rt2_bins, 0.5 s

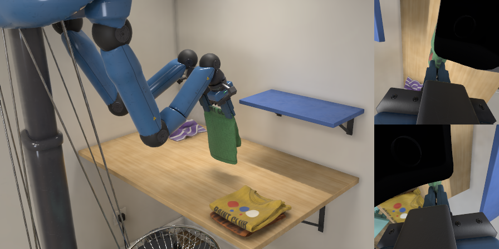R 545 -155 291, 39 0 -92, 91 14 39, 7. L 527 -34 290, 38 0 -92, -91 -14 -38, 8. Base. Camera -383 -1385 815, 48 81 -34, 85 -53 -4

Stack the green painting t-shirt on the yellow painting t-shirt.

0 128 128 128 128 128 128 238 128 128 128 128 128 128 237 128 128 73
